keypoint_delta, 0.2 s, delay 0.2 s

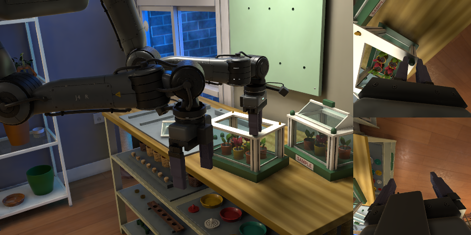R 8 389 765, 0 100 0, -59 0 -81, 94. L 223 464 1186, 0 100 0, -49 0 -87, 24. Base. Camera 643, -2 32 95, 100 7 0

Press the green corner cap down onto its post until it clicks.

R500500501 L499487501 B500500500
